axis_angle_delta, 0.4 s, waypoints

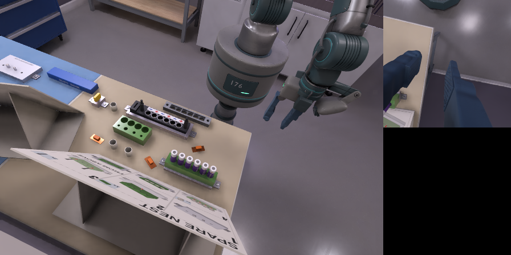R 470 123 148, -1 0 -100, 17 99 0, 40. Base. Camera 950 -111 605, -61 -5 -79, -26 95 14

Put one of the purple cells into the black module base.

position: 6.2 -5.2 -0.2; rotation: 0.00 -0.02 -1.00 26.3; gripper: 2.9
base: 0.0 0.0 0.0
